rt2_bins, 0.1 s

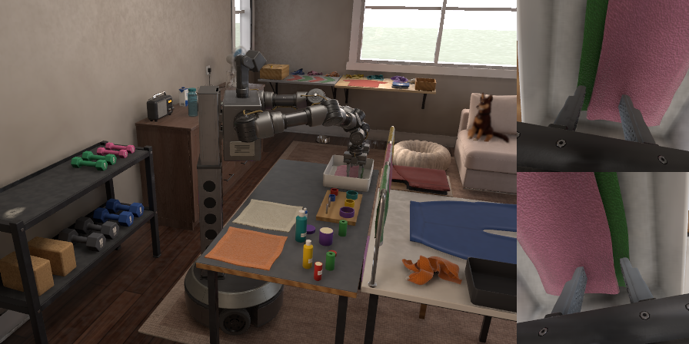R 618 -49 51, 0 0 -100, 94 -35 0, 45. L 673 102 51, 0 0 -100, -94 34 0, 45. Base. Camera 24 -2167 906, 5 93 -36, 100 -5 1

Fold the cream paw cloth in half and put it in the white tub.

0 128 128 135 128 128 128 140 127 127 135 128 128 128 141 128 128 128
